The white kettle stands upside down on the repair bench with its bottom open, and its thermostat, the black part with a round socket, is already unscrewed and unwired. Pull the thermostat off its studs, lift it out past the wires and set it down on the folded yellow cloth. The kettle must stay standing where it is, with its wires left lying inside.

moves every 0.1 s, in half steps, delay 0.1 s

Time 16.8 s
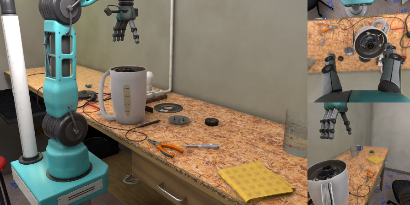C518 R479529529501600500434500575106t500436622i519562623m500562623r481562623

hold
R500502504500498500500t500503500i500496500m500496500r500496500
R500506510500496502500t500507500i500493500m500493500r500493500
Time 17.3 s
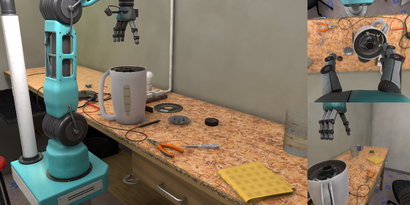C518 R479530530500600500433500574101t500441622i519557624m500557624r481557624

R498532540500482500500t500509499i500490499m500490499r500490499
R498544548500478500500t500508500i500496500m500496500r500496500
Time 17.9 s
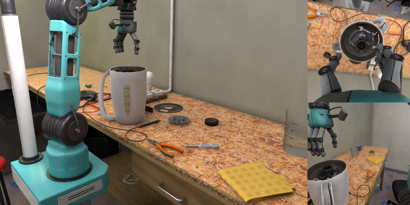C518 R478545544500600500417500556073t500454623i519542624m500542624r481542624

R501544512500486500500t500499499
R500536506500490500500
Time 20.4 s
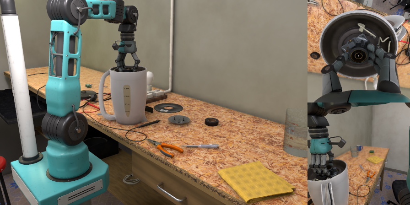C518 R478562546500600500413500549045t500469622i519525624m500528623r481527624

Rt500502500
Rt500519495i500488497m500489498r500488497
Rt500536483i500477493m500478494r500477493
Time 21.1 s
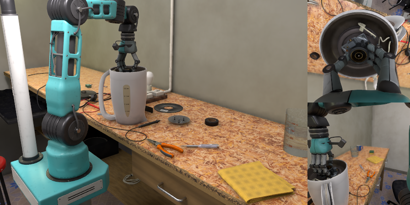C518 R478562546499600500413499549038t500474621i519526624m500526623r481525623

Rt500544470i500466485m500470489r500470488
hold
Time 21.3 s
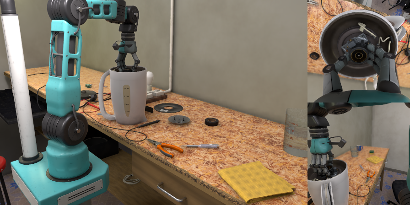C518 R478562546499600500413499549038t500474621i519526624m500526623r481525623

hold
R500498500
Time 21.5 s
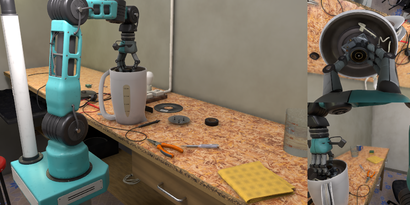C518 R478562546499600500413499549038t500474621i519526624m500526623r481525623

R500496500
R500492500
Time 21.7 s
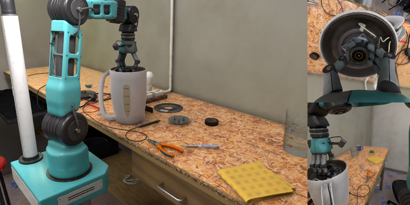C518 R478562546499600500413499549037t500475621i519526624m500527623r481525623

R498490500
R498482500
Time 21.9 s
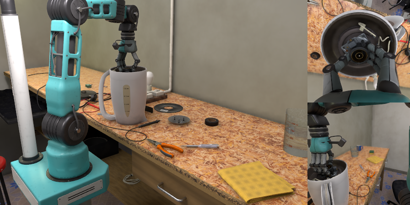C518 R478561546500600500413500549037t500475620i519526624m500527623r481525623

R500476500
R500468500
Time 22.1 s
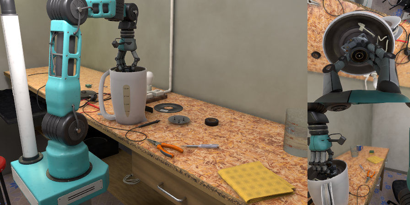C518 R478559546500600500413500549037t500475620i519526624m500527623r481525623

R500464500
R500468500t500543472i500464484m500469488
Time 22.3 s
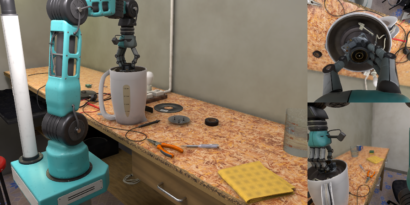C518 R478556546500600500413500549037t500475620i519526624m500527623r481525623

R500476500
R500486502
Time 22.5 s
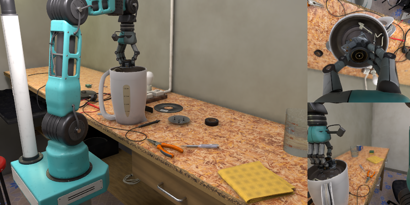C518 R478553546500600500413500549037t500475620i519526624m500527623r481525623

hold
R500500500
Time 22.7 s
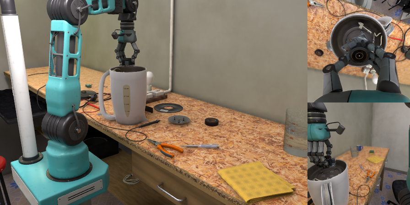C518 R478551546500600500413500549037t500475620i519526624m500527623r481525623

hold
hold
R504486494
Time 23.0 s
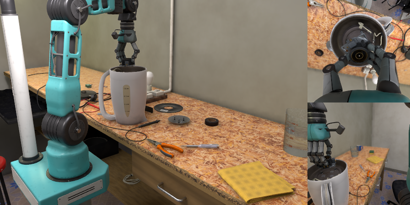C518 R478551546500600500413500549037t500475620i519526624m500527623r481525623

R511474485
R530472463
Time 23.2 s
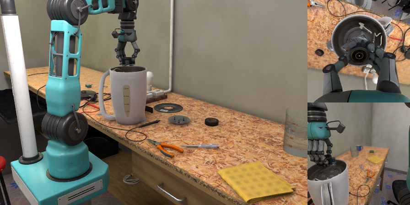C518 R478550545500600500413500549037t500475620i519526624m500527623r481525623

R549480440500500500500
R563488423
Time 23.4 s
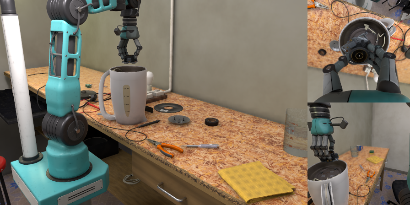C518 R482547541500600500413500549037t500475620i519526624m500527623r481525623

R568496417
R572502413500502500500
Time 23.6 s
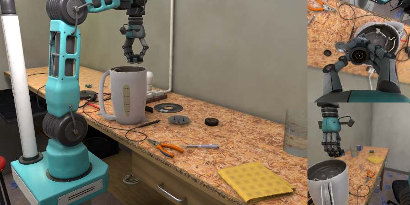C518 R489546532500600500413500549037t500475620i519526624m500527623r481525623

R572504413500504500500
R570508415500504500500
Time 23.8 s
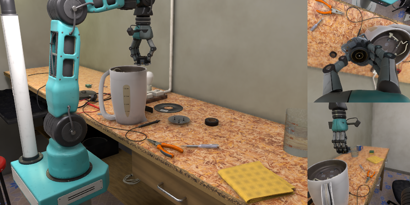C518 R497547523500600500413500550037t500475620i519526624m500527623r481525623

R570514415500504500500
R570520415500504500500
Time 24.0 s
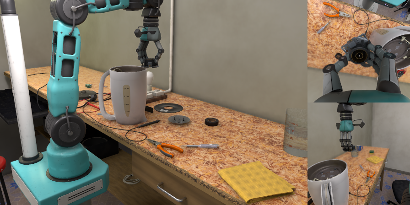C518 R505548514500600500414500551037t500475620i519526624m500527623r481525623

R570522417500504500500
R568528417500504500500
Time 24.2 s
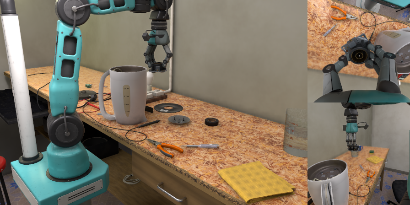C518 R512551505500600500415500552037t500475620i519526624m500527623r481525623

R569532419500504498500
R567536419498504498500
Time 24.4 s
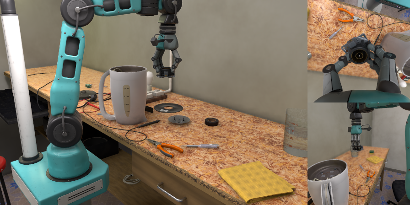C518 R519554496499600501416499554037t500475620i519526624m500527623r481525623

R567540421498504500500
R567542421500506500500
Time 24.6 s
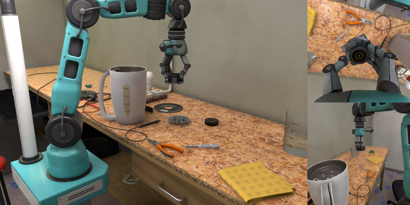C518 R526558487500600500416500555037t500475620i519526624m500527623r481525623

R567544421
R567542421498504498500
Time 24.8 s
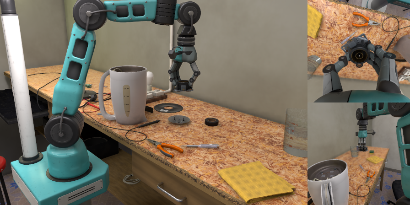C518 R534562479500600501417499556037t500475620i519526624m500527623r481525623

R567542421498504500500t500543473i500464483
R567542419500504500500
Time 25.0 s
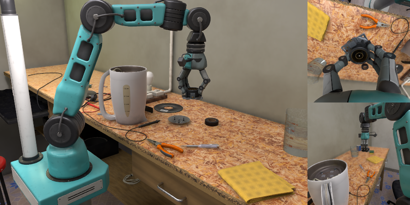C518 R541567471500600500418500557037t500475620i519526624m500527623r481525623

R567542419500504498500
R567542421498504498500
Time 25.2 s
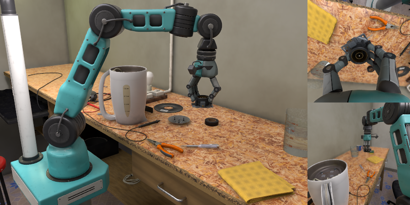C518 R548571462499600500419499559037t500475620i519526624m500527623r481525623

R567544421498504500500
R567544421500504500500
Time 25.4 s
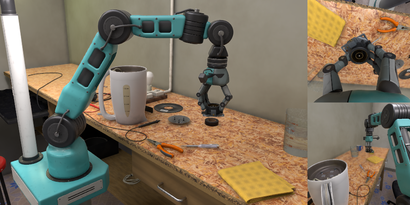C518 R555576453500600500420500560037t500475620i519526624m500527623r481525623

R567544421500506500500
R565548423
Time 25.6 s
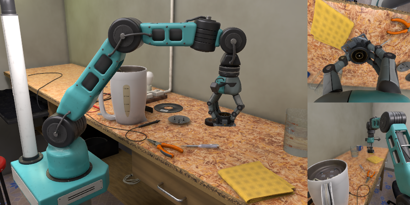C518 R564582443499600500421500562037t500475620i519526624m500527623r481525623

R563554425500504498500
R559560429
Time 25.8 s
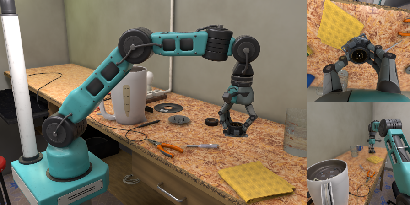C518 R569586437499600500422499562037t500475620i519526624m500527623r481525623

R553566438
R540570454
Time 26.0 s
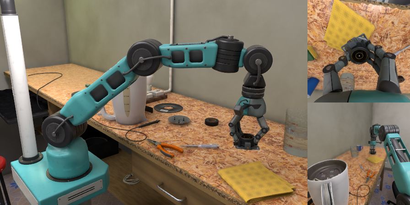C518 R575593429500600500422500563037t500475620i519526624m500527623r481525623

R525568469
R513560483
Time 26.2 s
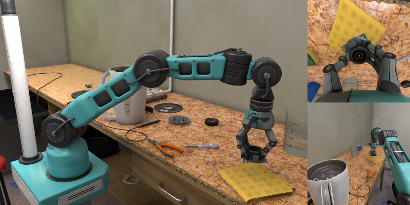C518 R578600425500600500422500563037t500475620i519526624m500527623r481525623

R506550494
R502536500
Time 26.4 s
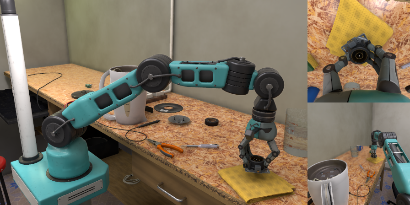C518 R580606424500600500422500563037t500475620i519526624m500527623r481525623

R500524500
hold
